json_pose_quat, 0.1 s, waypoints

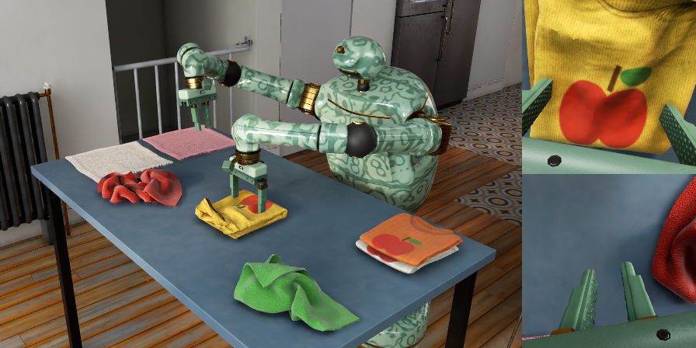R 589 -287 979, -1 19 -98, 100 3 0, 25. L 641 3 846, 0 -1 -100, 0 -100 1, 110. Base. Camera 1545 1132 1553, -59 -70 -40, -77 64 0
{"right": {"position": [0.589, -0.287, 0.979], "rotation": [0.070, -0.693, -0.715, -0.065], "gripper": 0.025}, "left": {"position": [0.641, 0.003, 0.846], "rotation": [0.004, 1.000, -0.002, -0.001], "gripper": 0.110}, "base": [0.000, 0.000, 0.000]}

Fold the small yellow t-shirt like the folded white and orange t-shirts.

{"right": {"position": [0.590, -0.287, 0.979]}, "left": {"position": [0.642, 0.002, 0.820], "rotation": [0.005, 1.000, 0.000, 0.000]}, "base": [0.000, 0.000, 0.001]}
